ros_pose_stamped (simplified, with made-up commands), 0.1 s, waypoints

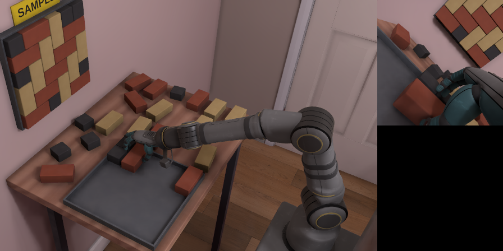R 590 103 38, 35 2 -94, 94 4 35, 51, tips 12 7 104, 18 70 106, 3 70 105. Base. Camera 56 836 940, 34 -67 -66, -86 -50 7
pose: {position: {x: 0.5899, y: 0.1031, z: 0.0380}, orientation: {x: 0.681, y: 0.711, z: 0.127, w: 0.122}}
gripper: {position: 0.0507}
thumb: {thumb_x: 0.0125, thumb_y: 0.0067, thumb_z: 0.1044}
index: {index_x: 0.0176, index_y: 0.0700, index_z: 0.1055}
middle: {middle_x: 0.0032, middle_y: 0.0700, middle_z: 0.1052}
base: {forward: 0.0000, left: 0.0000, turn_left: 0.000}

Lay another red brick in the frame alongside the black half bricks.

pose: {position: {x: 0.5962, y: 0.1038, z: 0.0381}, orientation: {x: 0.682, y: 0.711, z: 0.124, w: 0.119}}
gripper: {position: 0.0480}
thumb: {thumb_x: 0.0125, thumb_y: 0.0097, thumb_z: 0.1044}
index: {index_x: 0.0175, index_y: 0.0698, index_z: 0.1054}
middle: {middle_x: 0.0032, middle_y: 0.0693, middle_z: 0.1052}
